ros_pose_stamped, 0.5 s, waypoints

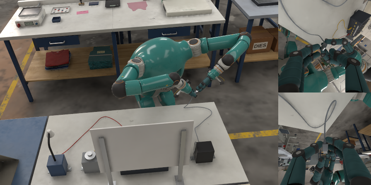R 401 -1 148, 1 65 -76, -100 1 0, 7, tips 0 -12 144, 12 9 146, -12 14 146. L 401 37 176, -9 -75 -65, 51 -60 62, 23, tips 0 21 146, 12 -20 147, -12 -19 146. Base. Camera 1350 -842 1207, -69 34 -64, 48 88 -5
right_pose: {position: {x: 0.4014, y: -0.0007, z: 0.1484}, orientation: {x: -0.662, y: 0.665, z: 0.243, w: 0.247}}
right_gripper: {position: 0.0068}
right_thumb: {thumb_x: 0.0000, thumb_y: -0.0124, thumb_z: 0.1444}
right_index: {index_x: 0.0115, index_y: 0.0092, index_z: 0.1459}
right_middle: {middle_x: -0.0115, middle_y: 0.0136, middle_z: 0.1458}
left_pose: {position: {x: 0.4011, y: 0.0373, z: 0.1760}, orientation: {x: 0.880, y: 0.225, z: -0.151, w: 0.389}}
left_gripper: {position: 0.0231}
left_thumb: {thumb_x: 0.0000, thumb_y: 0.0206, thumb_z: 0.1455}
left_index: {index_x: 0.0115, index_y: -0.0200, index_z: 0.1468}
left_middle: {middle_x: -0.0115, middle_y: -0.0191, middle_z: 0.1461}
base: {forward: 0.0000, left: 0.0000, turn_left: 0.000}

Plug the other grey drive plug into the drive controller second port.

right_pose: {position: {x: 0.4117, y: -0.0254, z: 0.1418}, orientation: {x: -0.619, y: 0.713, z: 0.216, w: 0.246}}
right_gripper: {position: 0.0000}
right_thumb: {thumb_x: 0.0000, thumb_y: 0.0058, thumb_z: 0.1353}
right_index: {index_x: 0.0115, index_y: -0.0058, index_z: 0.1389}
right_middle: {middle_x: -0.0115, middle_y: -0.0016, middle_z: 0.1396}
left_pose: {position: {x: 0.4212, y: 0.1279, z: 0.2101}, orientation: {x: 0.888, y: 0.227, z: -0.149, w: 0.371}}
left_thumb: {thumb_x: 0.0000, thumb_y: 0.0205, thumb_z: 0.1457}
left_index: {index_x: 0.0115, index_y: -0.0203, index_z: 0.1470}
left_middle: {middle_x: -0.0115, middle_y: -0.0193, middle_z: 0.1461}
